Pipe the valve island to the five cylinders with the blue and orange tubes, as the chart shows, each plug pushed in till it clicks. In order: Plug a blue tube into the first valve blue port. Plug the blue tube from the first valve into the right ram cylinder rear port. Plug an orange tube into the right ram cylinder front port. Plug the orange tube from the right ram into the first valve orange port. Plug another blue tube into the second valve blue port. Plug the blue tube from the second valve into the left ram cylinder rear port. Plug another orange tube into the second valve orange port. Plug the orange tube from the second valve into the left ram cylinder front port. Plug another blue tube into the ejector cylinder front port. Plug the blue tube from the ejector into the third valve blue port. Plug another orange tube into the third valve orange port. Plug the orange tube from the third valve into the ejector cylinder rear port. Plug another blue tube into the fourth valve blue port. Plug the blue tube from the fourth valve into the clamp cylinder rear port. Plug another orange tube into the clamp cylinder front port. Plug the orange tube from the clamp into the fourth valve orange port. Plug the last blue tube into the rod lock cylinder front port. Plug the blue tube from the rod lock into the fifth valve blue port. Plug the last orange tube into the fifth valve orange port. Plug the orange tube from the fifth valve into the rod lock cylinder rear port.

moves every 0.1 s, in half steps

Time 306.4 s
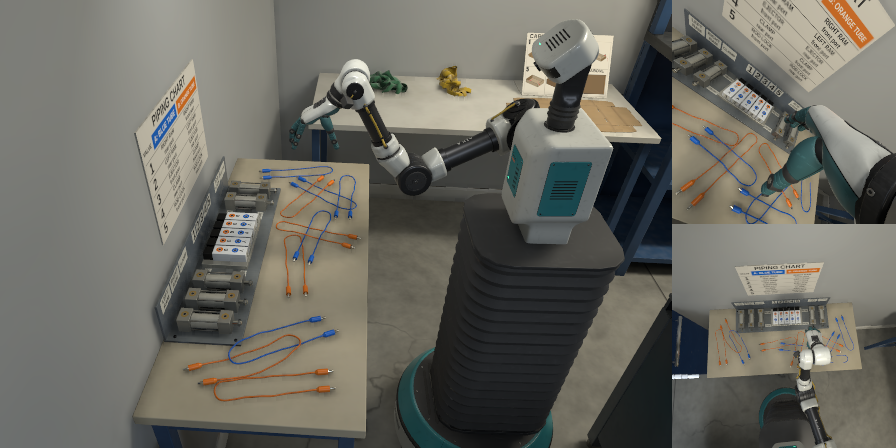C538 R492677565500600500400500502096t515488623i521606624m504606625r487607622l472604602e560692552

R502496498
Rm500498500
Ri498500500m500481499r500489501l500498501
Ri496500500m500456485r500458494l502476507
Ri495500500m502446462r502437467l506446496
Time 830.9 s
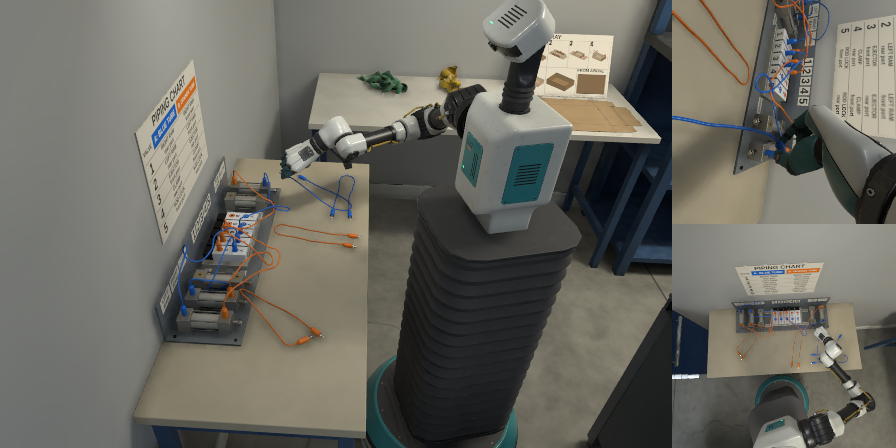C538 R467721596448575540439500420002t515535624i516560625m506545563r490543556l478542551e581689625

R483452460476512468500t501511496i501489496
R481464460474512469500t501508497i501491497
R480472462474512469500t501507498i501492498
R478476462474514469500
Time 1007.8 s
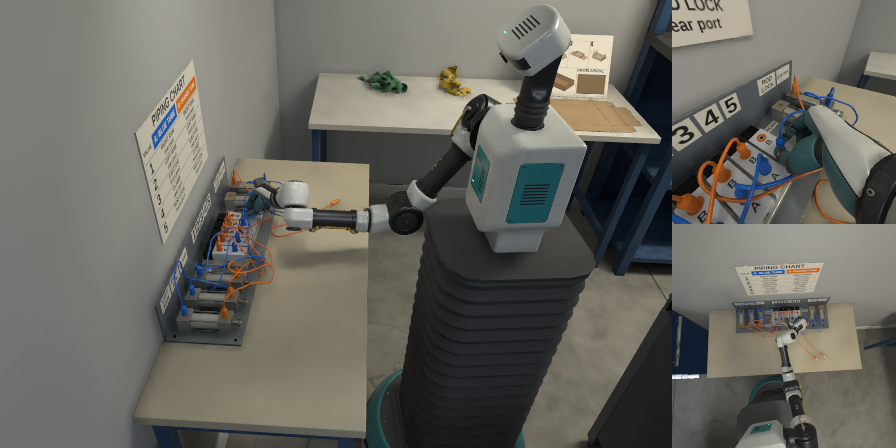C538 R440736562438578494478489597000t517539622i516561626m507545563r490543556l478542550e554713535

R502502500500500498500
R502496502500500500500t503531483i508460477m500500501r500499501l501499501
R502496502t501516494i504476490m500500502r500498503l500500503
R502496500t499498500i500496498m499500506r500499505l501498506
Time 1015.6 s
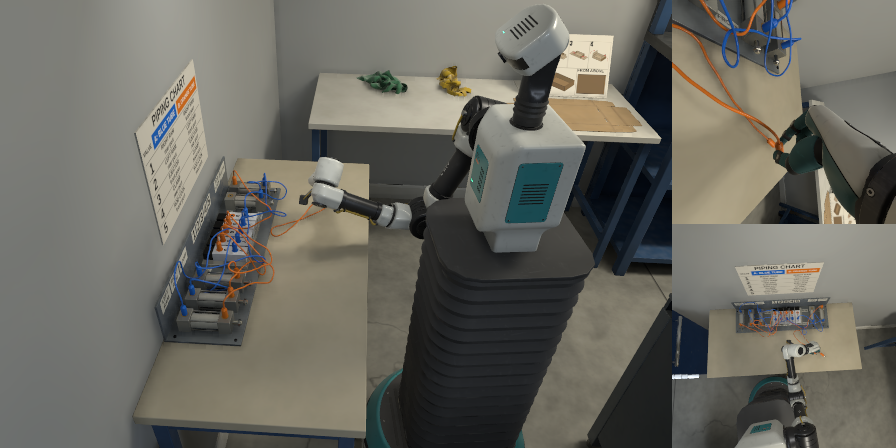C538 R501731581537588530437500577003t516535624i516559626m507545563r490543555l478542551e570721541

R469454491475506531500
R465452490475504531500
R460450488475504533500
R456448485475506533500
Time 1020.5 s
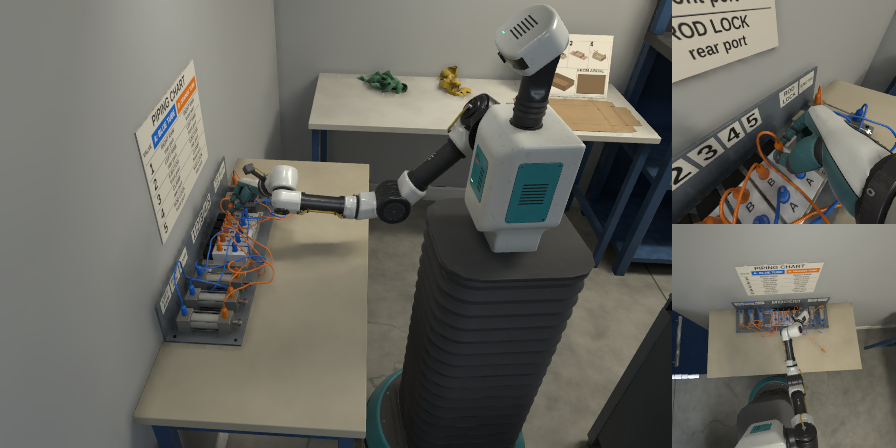C538 R429731564439576479463496593002t515535624i516558626m507545562r490543555l478542551e546708541

hold
Ri502484494
hold
Rt501512496i501487495
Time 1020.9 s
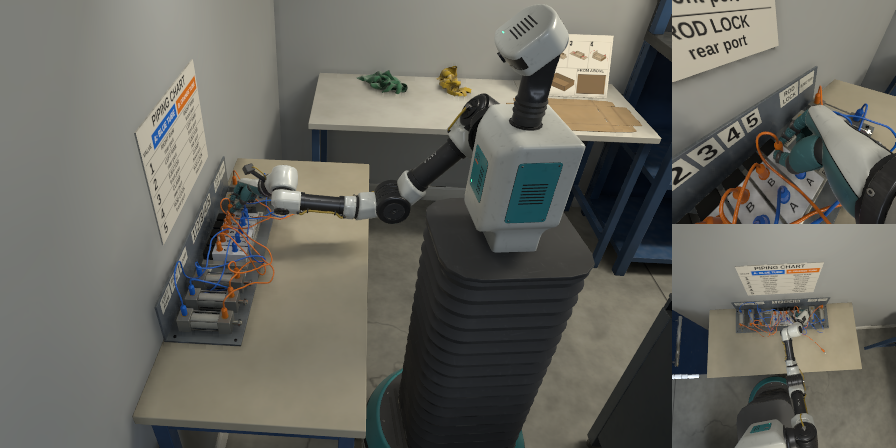C538 R429731564439576479463496593002t515535624i517558626m507545562r490543555l478542551e546708541

hold
hold
R504490500
R504484500
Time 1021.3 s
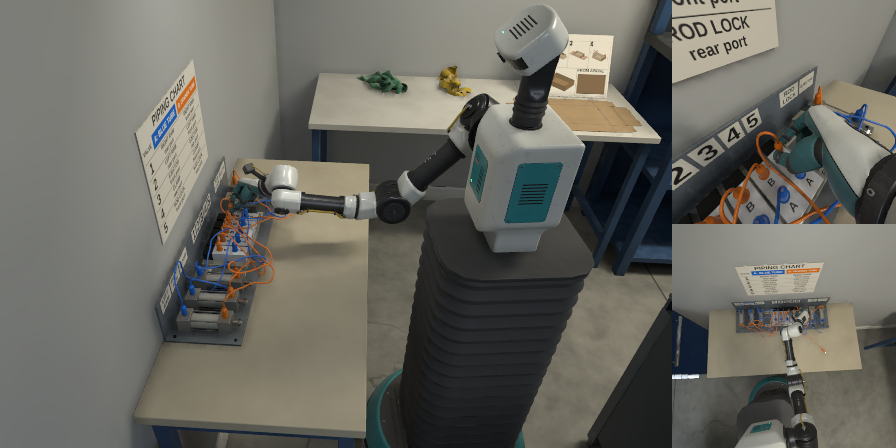C538 R429731564439576479463496593002t515535624i516558626m507545563r490543555l478542551e547708541

R502482498
R502486498
R502490498
hold
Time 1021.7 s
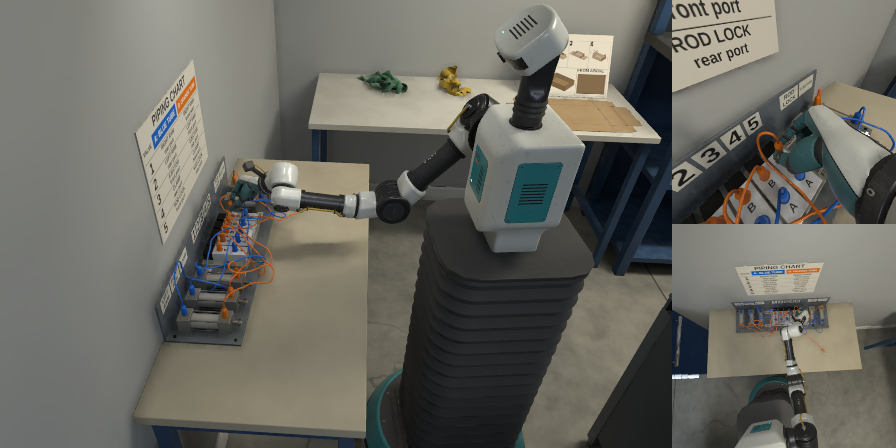C538 R429729564439576479463496593002t515535624i516558626m507545563r490543555l478542551e546708541

hold
R502496498498500496500
R502498498493500493500
R502498498491500491500
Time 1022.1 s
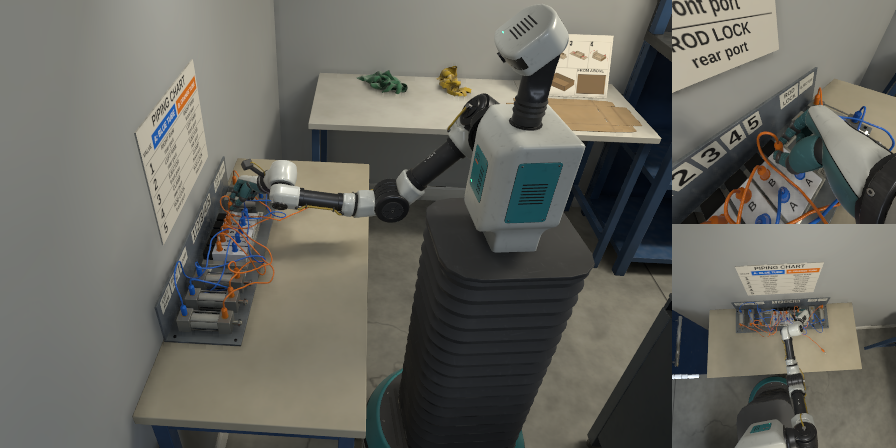C538 R429729564441578477463500593002t515535624i516558626m507545563r490543555l478542551e545707541

R504498498493500491500
R504498498
R502496498498500496500
hold
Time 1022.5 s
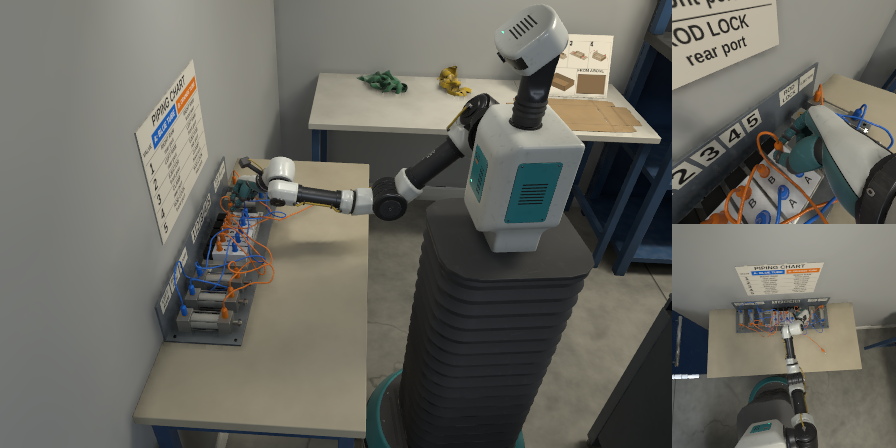C538 R429730563444579474463504593002t515535624i516558626m507545563r490543555l478542551e544706541

R502496500500500500500
hold
hold
R502494498
R502496498
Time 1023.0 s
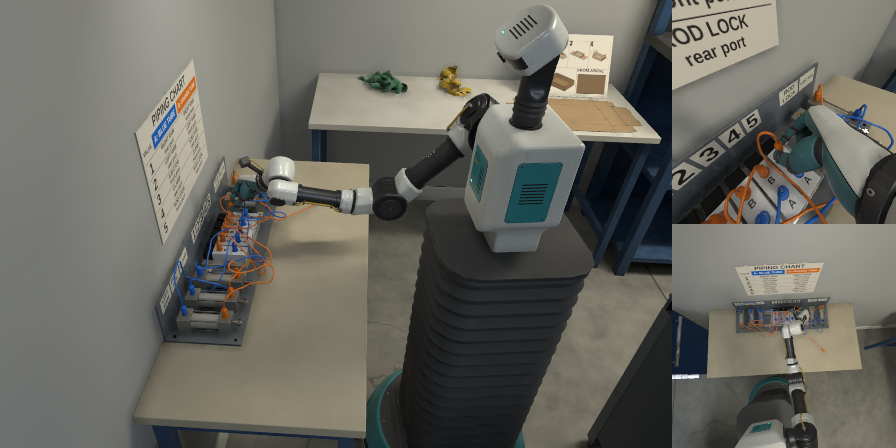C538 R429730564444579475463504593002t515535624i516558626m507545563r490543555l478542551e544706541

R500496498502500504500
R498500500
R500504498
R502504498
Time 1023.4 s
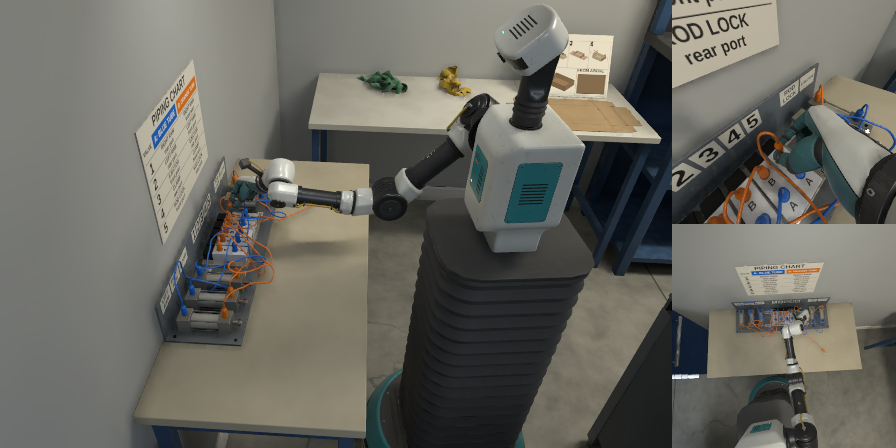C538 R428731564443579475463502593002t515535624i516558626m507545563r490543555l478542551e544706541

R502506498
R502508498
R502508498
R504508498
